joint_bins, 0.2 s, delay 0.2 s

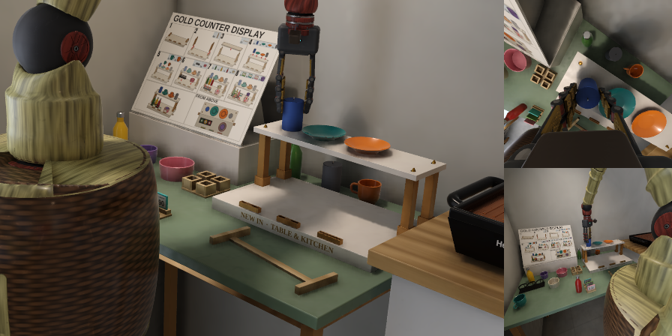R joints 15 27 25 77 0 51 -34, 663 -171 204, 0 0 -100, 33 -95 0, 47. Torso joints 263. Base. Camera -961 -854 635, 85 41 -32, 45 -89 5

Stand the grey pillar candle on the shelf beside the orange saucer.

128 128 128 128 128 128 128 127 128 128 128 128
